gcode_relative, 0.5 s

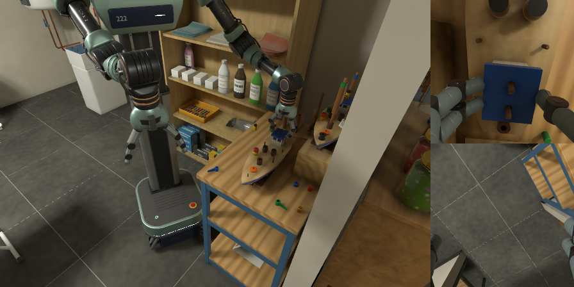R 614 -88 353, 0 0 -100, 0 100 0, 126, tips 0 -75 146, 12 74 147, -12 74 147. L 427 484 136, 2 1 -100, -84 -53 -2, 53, tips 0 44 145, 12 -26 146, -12 -27 146. Base. Camera 1148 -138 785, -73 30 -62, 38 92 0

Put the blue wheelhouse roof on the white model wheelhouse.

T1 G91 G1 X0.4 Y0.2 Z-0.2
T2 G91 G1 X0.1 Y0.0 Z1.0 A0.0 B0.0 C0.0 S70.7
T2 M100 (thumb) 0.0 12.7 0.1
T2 M100 (index) 0.0 -18.4 0.3
T2 M100 (middle) 0.0 -17.4 0.3
